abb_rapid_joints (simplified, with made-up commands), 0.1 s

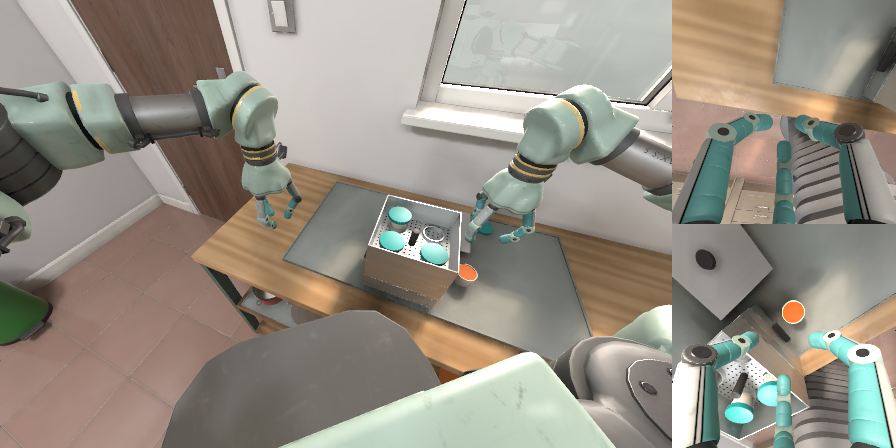R joints 81 86 -65 124 -129 130 10, 328 -436 926, 0 0 -100, -95 31 0, 65, tips 0 -41 147, 35 20 146, -35 20 147. L joints 107 12 -100 88 -105 102 -46, 497 3 933, 0 0 -100, 2 -100 0, 31, tips 0 23 146, 21 -12 147, -20 -12 146. Torso joints 264. Base. Camera 102 -25 1300, 66 -19 -73, -28 -96 0
T_ROB_R: MoveAbsJ [80.9,86.0,-64.5,123.8,-128.7,130.3,9.6], v10, fine, tool0;
T_ROB_R: g_MoveTo 64.5;
T_ROB_R: Set_thumb [0.0,-40.6,146.6];
T_ROB_R: Set_index [34.9,19.8,146.3];
T_ROB_R: Set_middle [-34.9,19.9,146.6];
T_ROB_L: MoveAbsJ [107.0,11.8,-100.1,88.0,-104.6,101.8,-46.4], v10, fine, tool0;
T_ROB_L: g_MoveTo 30.5;
T_ROB_L: Set_thumb [0.0,23.1,146.4];
T_ROB_L: Set_index [20.6,-11.7,146.9];
T_ROB_L: Set_middle [-20.0,-11.5,146.4];
Set_torso [264.0];
Set_base [0.0,0.0,0.0];

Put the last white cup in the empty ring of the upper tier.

T_ROB_R: MoveAbsJ [74.4,91.5,-68.4,125.6,-124.9,115.6,17.6], v300, fine, tool0;
T_ROB_R: g_MoveTo 65.0;
T_ROB_R: Set_thumb [0.0,-40.0,146.6];
T_ROB_R: Set_index [35.1,19.8,146.3];
T_ROB_R: Set_middle [-35.2,20.0,146.6];
T_ROB_L: MoveAbsJ [107.0,11.8,-100.2,87.8,-104.6,101.8,-46.6], v10, fine, tool0;
T_ROB_L: g_MoveTo 30.8;
T_ROB_L: Set_thumb [0.0,22.6,146.0];
T_ROB_L: Set_index [20.5,-12.3,146.2];
T_ROB_L: Set_middle [-20.3,-11.5,146.1];
